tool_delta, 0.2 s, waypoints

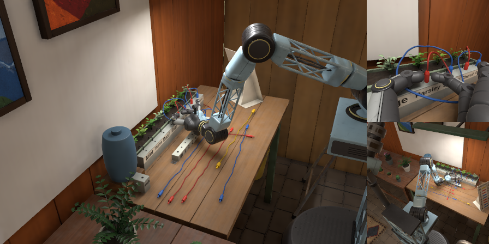R -50 851 1518, -61 4 79, 79 0 61, 14, tips 0 -20 158, 30 118 163, 0 17 159, -30 116 164. Base. Camera 1750, -2 51 86, 100 3 0

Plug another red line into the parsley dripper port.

R518504462500487500508t500497500i500506495m500504501r500514487 B500500500
